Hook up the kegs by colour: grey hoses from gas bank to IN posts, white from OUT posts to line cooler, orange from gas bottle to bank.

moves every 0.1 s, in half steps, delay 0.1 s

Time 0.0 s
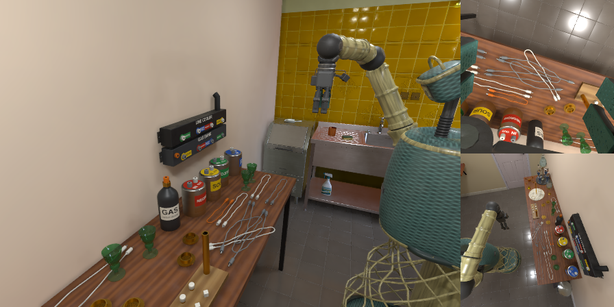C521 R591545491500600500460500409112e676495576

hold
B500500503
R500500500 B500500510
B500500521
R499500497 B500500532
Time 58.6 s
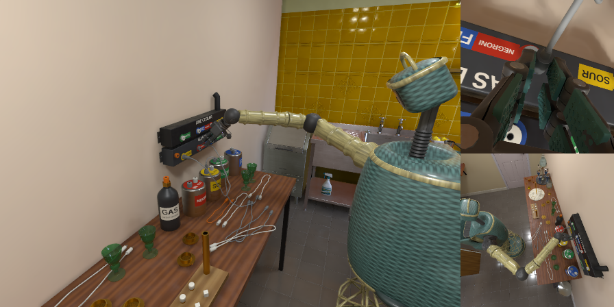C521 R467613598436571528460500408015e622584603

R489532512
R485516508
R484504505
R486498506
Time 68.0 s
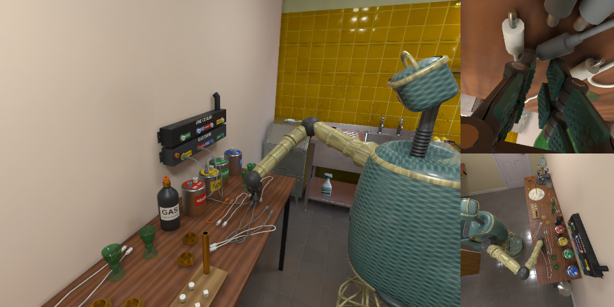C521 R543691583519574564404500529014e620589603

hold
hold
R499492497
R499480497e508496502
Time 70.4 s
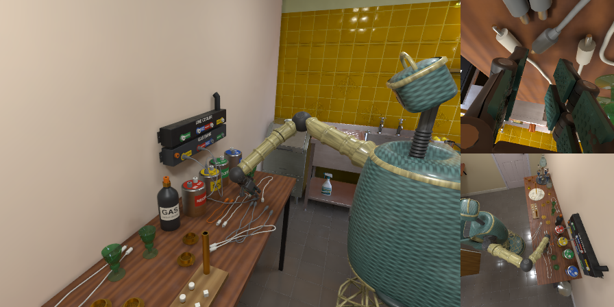C521 R540685579550572548431500572030e604579593

R499530502500514500500e473492482
R499534502e478502486
R504530502500504500500
R504516502
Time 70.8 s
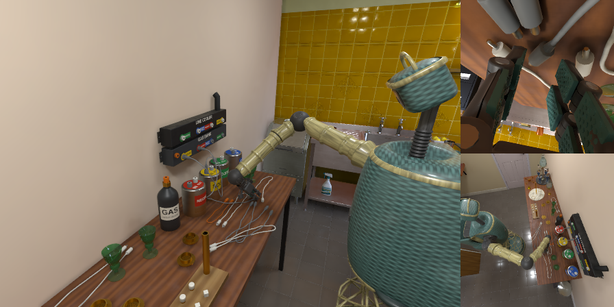C521 R540691579553572545436500577034e600579590

hold
hold
R499498497500500500466
R501498498
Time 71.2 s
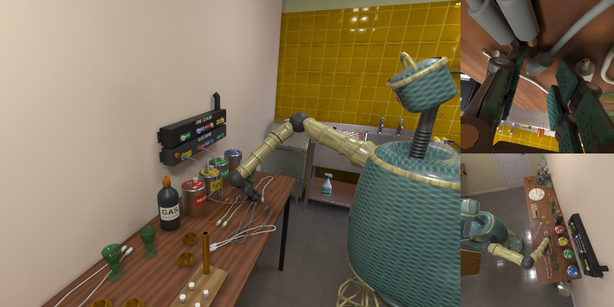C521 R540693579554572544436500577034e599580590

hold
hold
hold
hold
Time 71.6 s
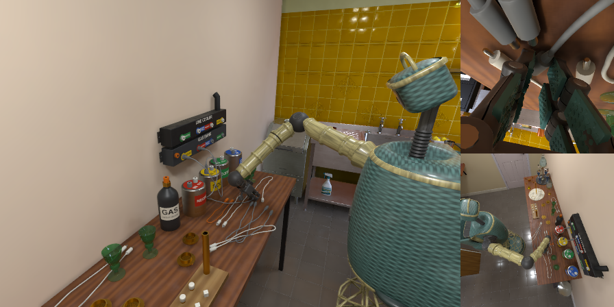C521 R540693579554572544436500577016e599580590

R500476500
R499448497498498499500
R494418490492488498500e512430486
R490404484486476493500
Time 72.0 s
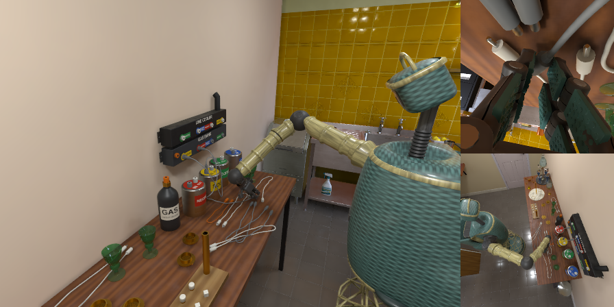C521 R540687579553572544436501576016e600576590

R487410477477460488500
R483428476468444483500e529458501
R483440476467436481500e527470505
R484444474468434479500e525474504
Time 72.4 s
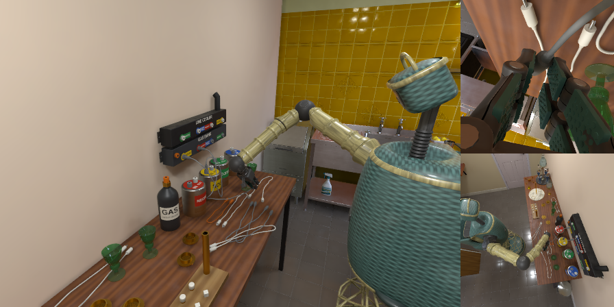C521 R537669575546576547417518553016e605562588

R483446471470432480500e524472501
R482448473473430479500e524474501
R484450474475430478500e522476500
R482452473476428476500e522478500
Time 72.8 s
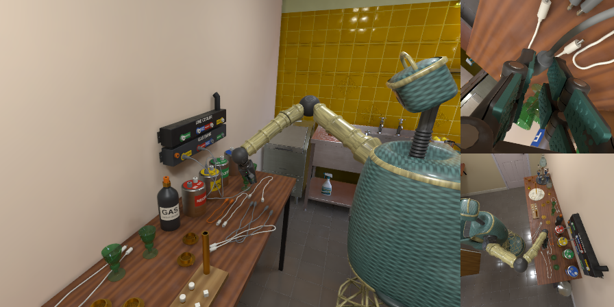C521 R534657569533580550407538500016e611556588

R482452473480430478500e521478499
R481452472482430477500e521476499
R482450470485426477500e519478498
R483452471487426477500e519480498
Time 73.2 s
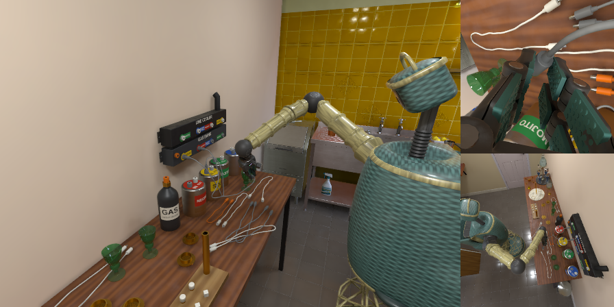C521 R530647563520584551429548448016e615551588

R482452473490428477500e519480498
R481452472492426476500e515482497
R479452471496426478500e513482496
R480454469499426477500e512480495
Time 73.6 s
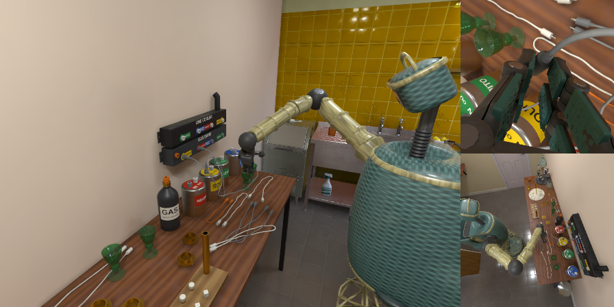C521 R526636557505585552478552417016e619547588

R476456467501426476500e508480493
R471458469503426477500e505482491
R466462469506426476500e501484489
R465464468507426477500e497486489
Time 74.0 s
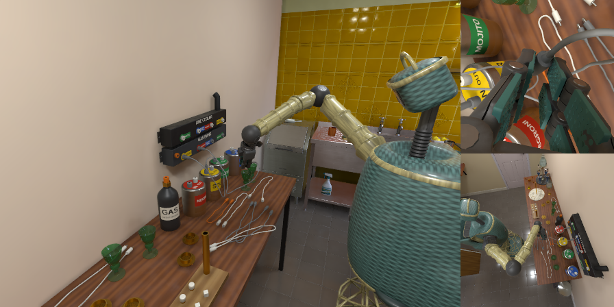C521 R521626551491585552533551421016e621542586

R460472468512426477500e492488489
R455478470514426478500e486492488
R449490472516428479500e482496486
R448498475520428479500e478498486
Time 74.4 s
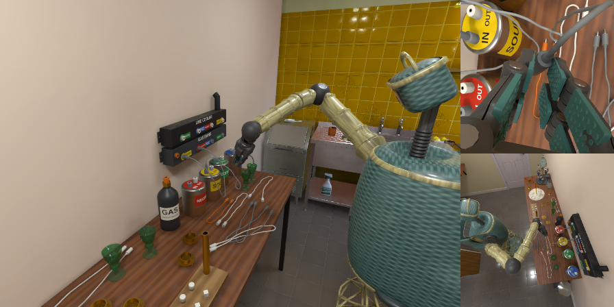C521 R512620544478584550578546457016e619540583

R448508478522428480500e477502488
R447516481524430481500e476504490
R447524484526430480500e473508491
R448526487530430482500e475508492
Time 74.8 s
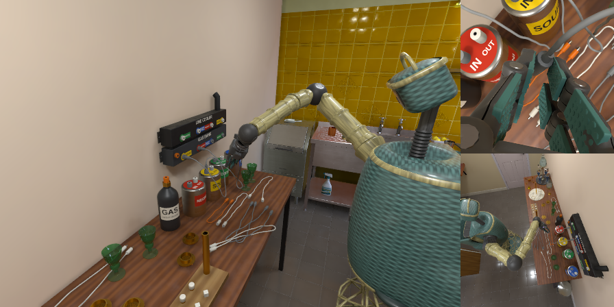C521 R501621539464580548593535511016e613540580

R448528487532430481500e476506490
R449528489534434482500e475506487
R444532491536434483500e470506484
R438532493535438484500e467506481
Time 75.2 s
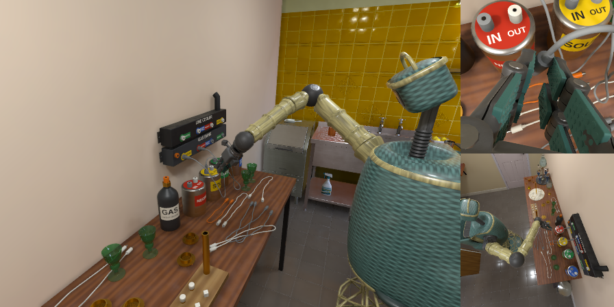C521 R490627536452575545577513562016e607541577

R437532496532446485500e462508478
R436530501528458490500e463512481
R443524511519472494500e469514486
R455518517510486498500e477516493
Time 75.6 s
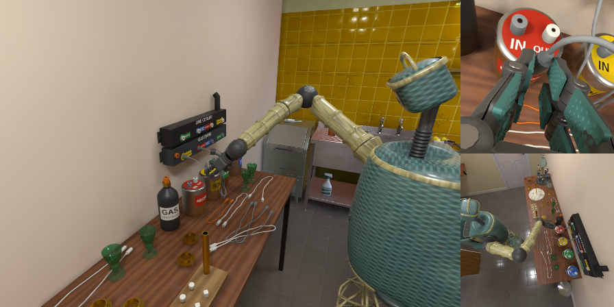C521 R476634535442570541547487587016e599543573

R476508512504494500500
hold
R500498500
hold
